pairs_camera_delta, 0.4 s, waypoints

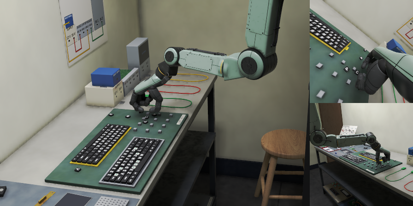R -30 38 1847, 6 92 39, -94 -8 34, 10, tips 22 36 129, 23 77 131, 8 53 89, -13 48 79. Camera 782, -7 -92 -39

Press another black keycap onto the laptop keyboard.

position x=-3 y=+17 z=+5 rotation rx=-0.4 ry=-2.6 rz=-1.6 grip=-1 thumb thumb_x=+0 thumb_y=+1 thumb_z=+0 index index_x=+0 index_y=-1 index_z=+0 middle middle_x=+0 middle_y=-1 middle_z=-1 ring ring_x=+0 ring_y=+0 ring_z=-1
